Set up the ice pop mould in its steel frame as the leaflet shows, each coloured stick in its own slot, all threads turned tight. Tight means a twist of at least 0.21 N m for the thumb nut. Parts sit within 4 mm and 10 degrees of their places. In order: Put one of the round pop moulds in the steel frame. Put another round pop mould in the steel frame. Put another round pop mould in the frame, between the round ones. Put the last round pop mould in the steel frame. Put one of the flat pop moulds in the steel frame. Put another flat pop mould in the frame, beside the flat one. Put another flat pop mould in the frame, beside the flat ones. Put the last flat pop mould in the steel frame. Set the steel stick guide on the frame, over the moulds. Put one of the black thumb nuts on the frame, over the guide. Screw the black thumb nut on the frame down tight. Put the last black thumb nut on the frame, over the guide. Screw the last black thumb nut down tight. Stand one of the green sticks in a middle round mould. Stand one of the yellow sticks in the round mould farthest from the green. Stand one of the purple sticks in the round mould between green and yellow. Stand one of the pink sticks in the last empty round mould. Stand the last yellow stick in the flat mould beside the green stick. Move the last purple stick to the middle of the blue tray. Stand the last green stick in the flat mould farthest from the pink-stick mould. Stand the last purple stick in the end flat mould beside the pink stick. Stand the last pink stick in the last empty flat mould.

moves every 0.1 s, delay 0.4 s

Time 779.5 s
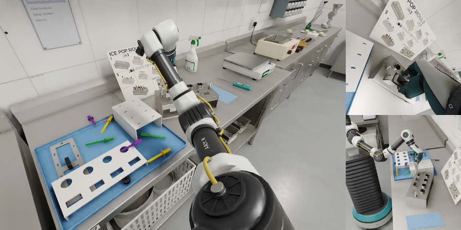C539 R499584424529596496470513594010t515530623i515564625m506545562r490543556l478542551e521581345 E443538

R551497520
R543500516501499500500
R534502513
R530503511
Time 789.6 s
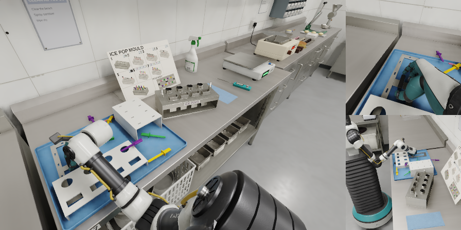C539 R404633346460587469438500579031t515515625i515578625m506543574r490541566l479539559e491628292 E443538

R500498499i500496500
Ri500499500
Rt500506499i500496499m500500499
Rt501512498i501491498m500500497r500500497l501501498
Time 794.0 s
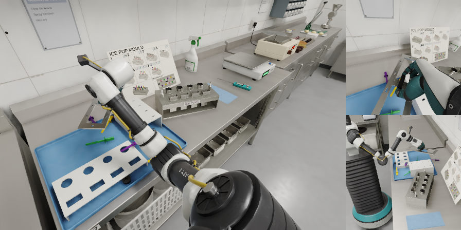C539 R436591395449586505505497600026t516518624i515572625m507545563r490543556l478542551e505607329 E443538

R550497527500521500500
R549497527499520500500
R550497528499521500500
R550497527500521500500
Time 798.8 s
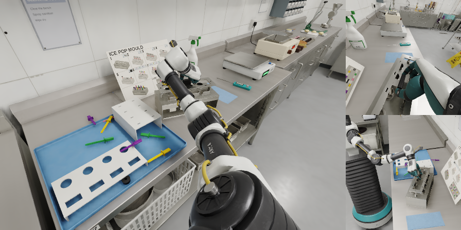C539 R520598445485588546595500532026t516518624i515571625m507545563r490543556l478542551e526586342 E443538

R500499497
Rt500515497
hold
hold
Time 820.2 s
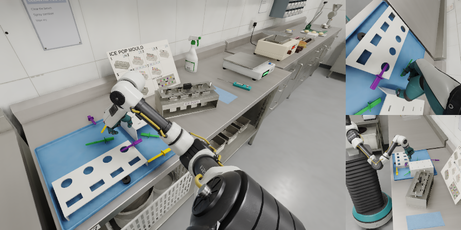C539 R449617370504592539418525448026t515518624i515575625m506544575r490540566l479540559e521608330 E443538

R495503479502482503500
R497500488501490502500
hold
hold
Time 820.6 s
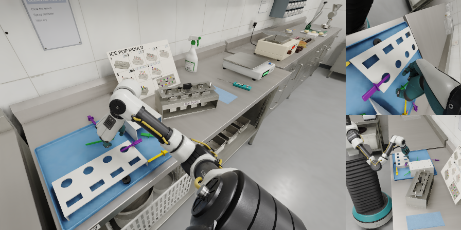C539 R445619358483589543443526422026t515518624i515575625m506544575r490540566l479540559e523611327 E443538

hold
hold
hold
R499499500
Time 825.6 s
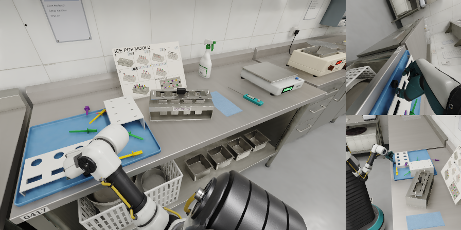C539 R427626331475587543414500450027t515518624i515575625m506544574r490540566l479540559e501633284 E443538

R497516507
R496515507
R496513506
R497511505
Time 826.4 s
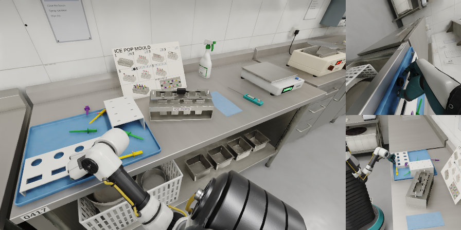C539 R425635336475587543414500449027t515518624i515575625m506544574r490540566l479540559e506634286 E443538

hold
Rt500505500i500496500
Rt500504500i500496500
Rt500504500i500496500
Rt500504500i500496500
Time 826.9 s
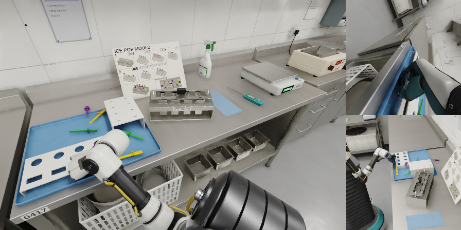C539 R425635336475587543414500449023t515520624i515573625m506544574r490540566l479540559e506634286 E443538

Rt500504500i500496500
Rt500504500i500496500
Rt500501500i500499500
Rt500505498i500495498m500500499r500500498l500500499
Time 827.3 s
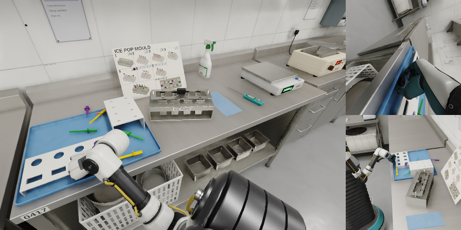C539 R425635336475587543414500449016t515525624i515569625m506544574r490540566l479540559e506634286 E443538

Rt501508498i501492498m500500497r500500497l500500497
Rt501509498i501491498r500500497
Rm500500497r500500497
Rm500500497r500500497l501501498
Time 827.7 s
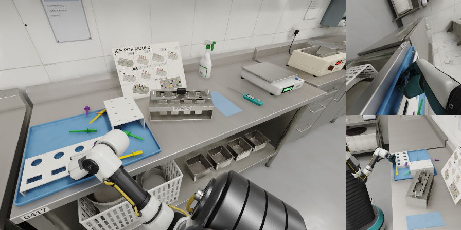C539 R425635336475587543414500449014t515527625i515567626m506544574r490540566l479540559e506634286 E443538

Rt500508498m500500497r500500497l501501498
R500498499499501500500i501493498m500500497r500500497l501501498
R500497499495501497500m500500497r500501497l500500498
R499496499491500495500
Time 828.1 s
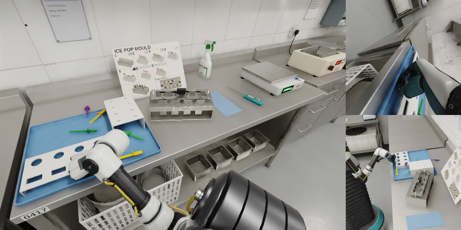C539 R425635336475587543414500449010t515529624i516565625m506544570r490540563l479540556e506634286 E443538

R499495500488499494500m500500497r500501497l500500498
R499496500486500493500
R500496499485500492500t501508498i501492498m500501498r500501498l500501498
R500496498485500492500m500501498
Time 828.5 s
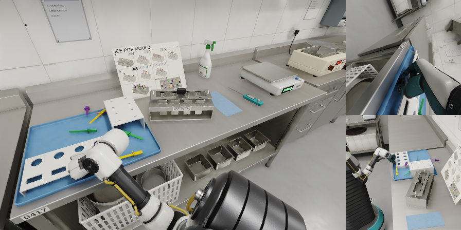C539 R425635336477589539413500450010t515529624i516565625m507544566r490541559l479541553e504633289 E443538

R501495498486500493500r499502499
R501494498487500494500
R502493496489500495500
R502491494491500495500
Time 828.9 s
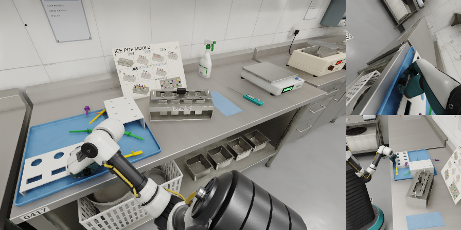C539 R425634335487597520413499450010t515529624i516565625m507545564r490541556l478541551e502628299 E443538

R502489495494500497500
R501488497
R500487498
R500487498501500500500
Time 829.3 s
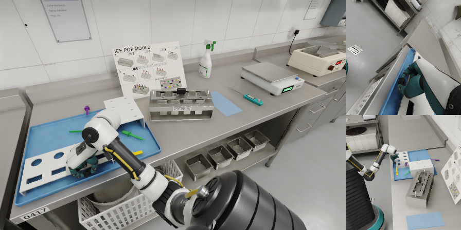C539 R426633333495600502413497450011t515529624i516565625m507545562r490543556l478542551e501625306 E443538

R501488496506500503500
R502488494512500506500
R503487492519500510500
R504486493523500512500t502509498i501491498
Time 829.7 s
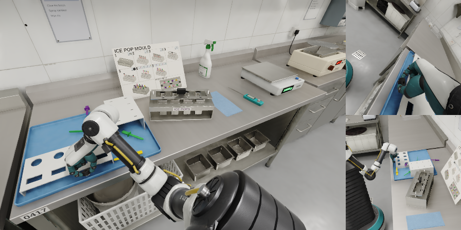C539 R426628333497600499413497450011t515529624i516565625m507545562r490543556l478542551e500623308 E443538

R505484496524501512500t502510498i501490498
R508482503522504510500
R513480519515509506500t500511497
R518477535506513502500t500512497i501489497
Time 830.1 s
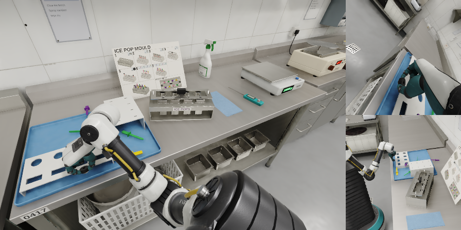C539 R427623331487597519413498450011t515529624i516565625m507545562r490543556l478542551e500628299 E443538

R521475545502516500500
R522475546500517500500
R522475545500516500500
R521473544500516500500
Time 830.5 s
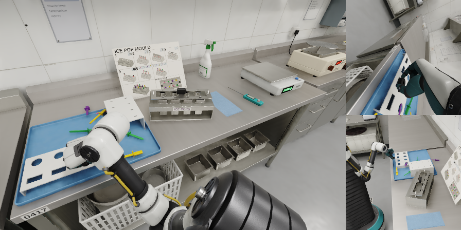C539 R431616338479587545409500458010t516530624i515565625m507545562r490543556l478542551e505629300 E443538

R521474544500517500500
R521475545500517500500
R522477547501517500500
R522482548501517500500
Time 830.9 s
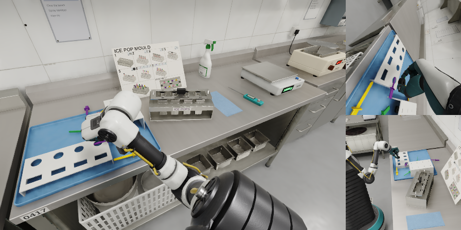C539 R440606357490587549402500480010t515530624i515564625m507545562r490543556l478542551e521616321 E443538

R522490548501518500500
R523497549501518500500
R523502550501518500500
R524504551501518500500
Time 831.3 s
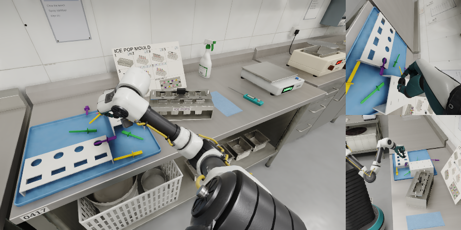C539 R450596377503587550400500505010t515530624i515564625m507545562r490543556l478542551e531602333 E443538

R523505550501518500500
R523505550501518499500
R522505549501518499500
R521505547501517500500
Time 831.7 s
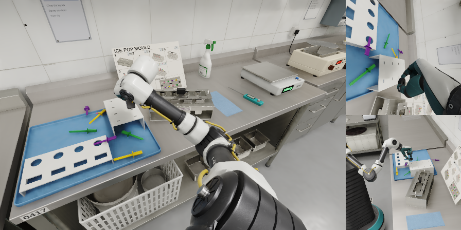C539 R461596399515587547405500531010t515530624i515564625m507545562r490543556l478542551e532597336 E443538

R517504537501513500500
R513502526501509499500
R506500512501505499500
hold
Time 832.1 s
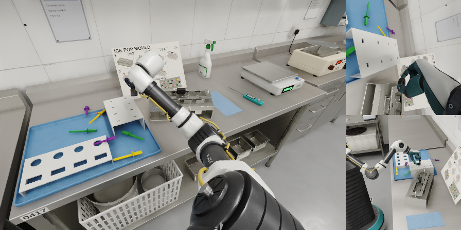C539 R471599420527587541416500555010t515530624i515564625m507545562r490543556l478542551e523596338 E443538

hold
hold
hold
hold
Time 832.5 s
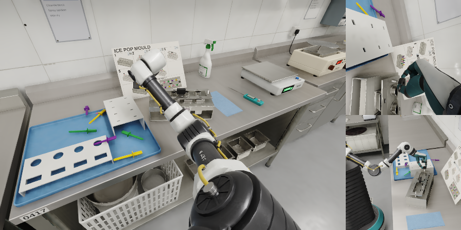C539 R476600430532587538423500564010t515530624i515564625m507545562r490543556l478542551e518594339 E443538

hold
R499501498
R498503498
R498504498
R500503499
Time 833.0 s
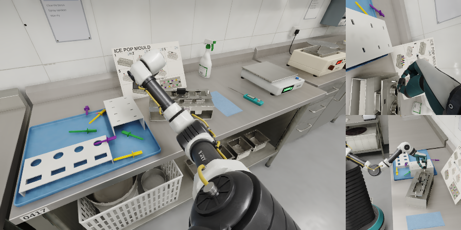C539 R476600430532587538423500564010t515530624i515564625m507545562r490543556l478542551e518594339 E443538

R501502499
hold
hold
hold
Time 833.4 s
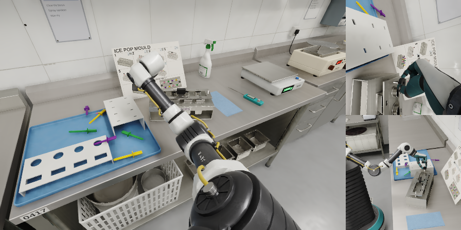C539 R475602430532586539423500564010t515530624i515564625m507545562r490543556l478542551e518595338 E443538

hold
hold
hold
R501498500
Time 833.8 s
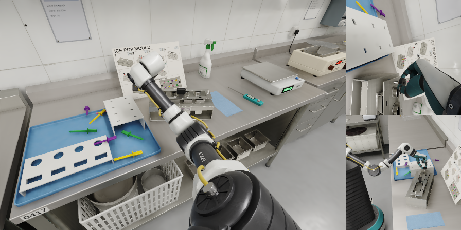C539 R475602430532586539423500564010t514530624i515565625m507545562r490543556l478542551e518595339 E443538

R501496501
R501496500
R500496499
R500499498
R500502498
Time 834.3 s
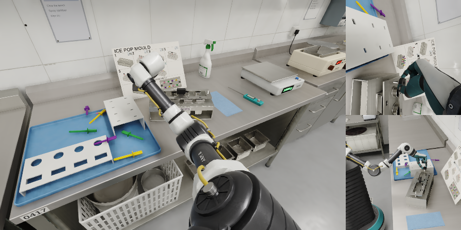C539 R475602430532587538423500564010t514530624i515565625m507545562r490543556l478542551e518595339 E443538

R500502498
hold
hold
hold
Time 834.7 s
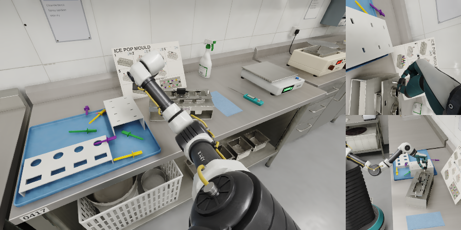C539 R475602430532587538423500564010t515530624i515565625m507545562r490543556l478542551e518595338 E443538

hold
hold
hold
R500498497
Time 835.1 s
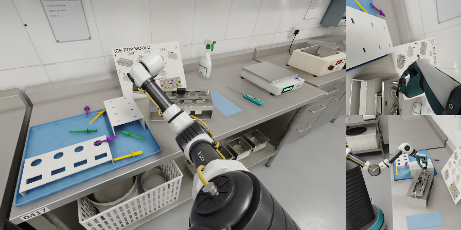C539 R475602430532586539423500564010t514530624i515565625m507545562r490543556l478542551e518595339 E443538

R500495495
hold
hold
R500500498
R500503498
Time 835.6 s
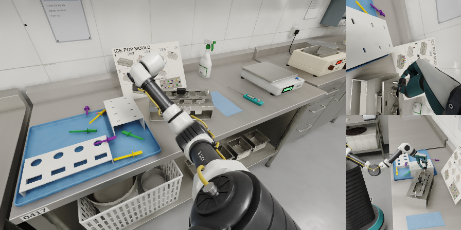C539 R475601430532587538423500564010t514530624i515565625m507545562r490543556l478542551e518595338 E443538

hold
hold
hold
hold
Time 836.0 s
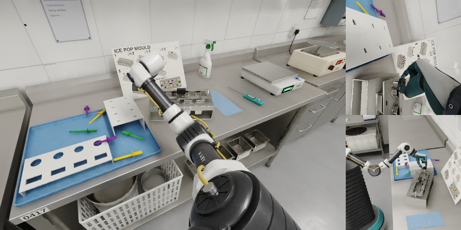C539 R475602429532586539423500564010t514530624i515565625m507545562r490543556l478542551e518595338 E443538

hold
hold
hold
R500498500
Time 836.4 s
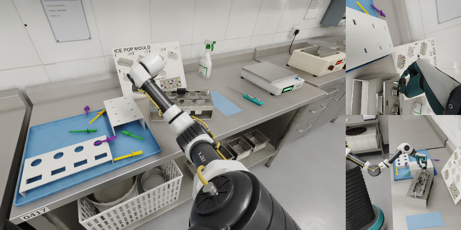C539 R475602430532586539423500564010t514530624i515565625m507545562r490543556l478542551e518596338 E443538

R499495501
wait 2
R500500498
R501503498
R501503498
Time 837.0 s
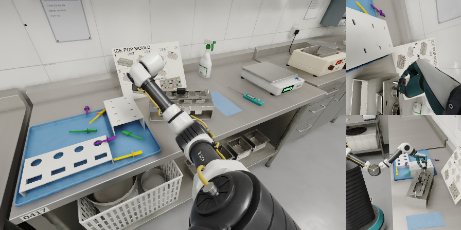C539 R475601430532587538423500564010t515530624i515565625m507545562r490543556l478542551e517595339 E443538

hold
Rt503510497i502488496
hold
hold
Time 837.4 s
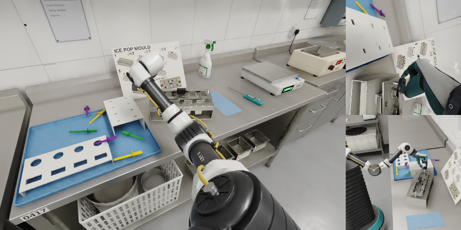C539 R475602430532586539423500564010t514531624i515565625m507545562r490543556l478542551e517595338 E443538

hold
hold
R502498498
R503495497
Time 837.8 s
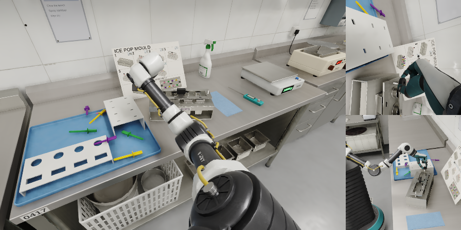C539 R475602430532586539423500564010t514530624i515564625m507545562r490543556l478542551e517595338 E443538

R503495497
hold
R500500498
R500503498
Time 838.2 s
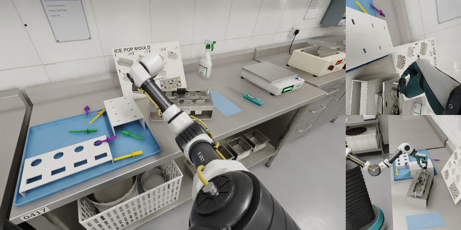C539 R475602430532587538423500564010t515530624i515564625m507545562r490543556l478542551e518595339 E443538

hold
hold
hold
R500501499
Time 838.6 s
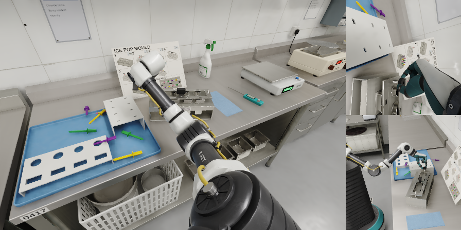C539 R475602430532587538423500564010t516530624i515564625m507545562r490543556l478542551e518595338 E443538

hold
hold
hold
R501499499
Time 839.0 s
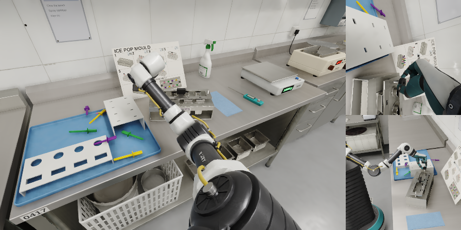C539 R475602430532586539423500564010t515530624i515564625m507545562r490543556l478542551e519595339 E443538

R500496499
R500496501
R500496502t500511497i502489497
R500496501
R500497499
R500501498
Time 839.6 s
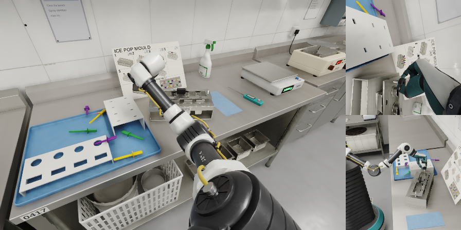C539 R475601430532587538423500564010t516530624i515564625m507545562r490543556l478542551e518595339 E443538

R500503498
R500502498
hold
hold
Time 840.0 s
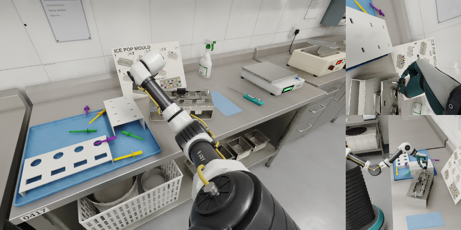C539 R475601431532587538423500564010t515530624i516564625m507545562r490543556l478542551e517595339 E443538

R501501499
hold
hold
hold
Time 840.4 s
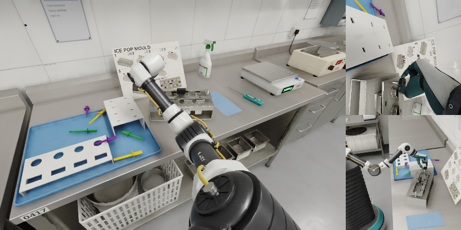C539 R475602431532586539423500564010t514530624i516564625m507545562r490543556l478542551e517595339 E443538

R500498498
R500495497
R500495495t503511498
R500496494
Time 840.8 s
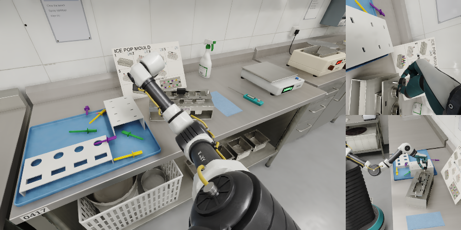C539 R475602431532586539423500564010t514530624i516564625m507545562r490543556l478542551e517595339 E443538

R500497495
hold
R500500498
R500504498
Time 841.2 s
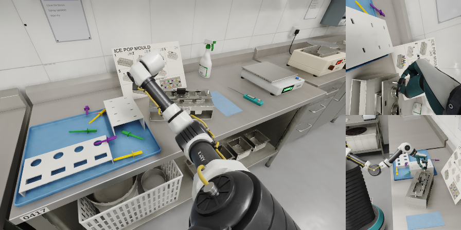C539 R475601430532587538423500564010t515530624i516564625m507545562r490543556l478542551e518595338 E443538

R500503498
hold
hold
hold
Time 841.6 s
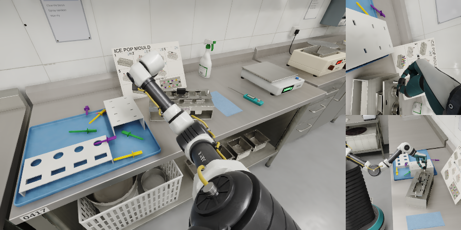C539 R475602429532587538423500564010t516530625i516564625m507545562r490543556l478542551e518596338 E443538

hold
hold
hold
R500499499
